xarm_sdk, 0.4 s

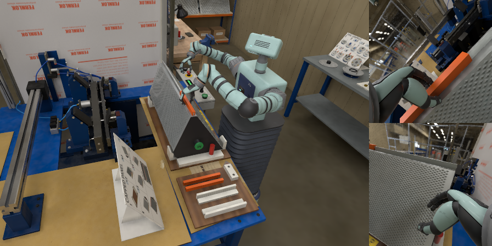R 319 -422 1155, 0 57 -82, 100 0 0, 40, tips 12 13 104, 17 65 105, 4 66 105. L 497 85 1243, 1 1 -100, -100 1 -1, 25, tips 13 -21 105, 18 -59 106, 4 -58 105. Base. Camera 903 1128 1984, -28 -73 -62, -95 32 5
right.set_servo_cartesian([319.1, -421.8, 1155.2, -180.0, -34.9, 89.8])
right.set_gripper_position(418)
right.move_thumb(12.5, 13.3, 104.3)
right.move_index(17.3, 65.5, 105.2)
right.move_middle(3.9, 65.6, 104.8)
left.set_servo_cartesian([496.7, 84.8, 1243.2, -179.4, 0.8, -90.3])
left.set_gripper_position(261)
left.move_thumb(12.6, -20.8, 104.8)
left.move_index(17.7, -58.5, 105.6)
left.move_middle(3.7, -57.8, 105.1)
base.move(0.0, 0.0, 0.0)

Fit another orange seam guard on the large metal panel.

right.set_servo_cartesian([319.1, -421.7, 1155.2, -180.0, -34.9, 89.8])
right.set_gripper_position(420)
right.move_thumb(12.6, 13.2, 104.4)
right.move_index(17.3, 65.7, 105.2)
right.move_middle(3.9, 64.9, 104.7)
left.set_servo_cartesian([496.8, 93.0, 1276.3, -179.5, 0.8, -91.4])
left.set_gripper_position(260)
left.move_thumb(12.8, -20.8, 104.9)
left.move_index(17.7, -58.4, 105.6)
left.move_middle(3.8, -57.9, 105.0)
base.move(0.0, -0.1, 0.0)
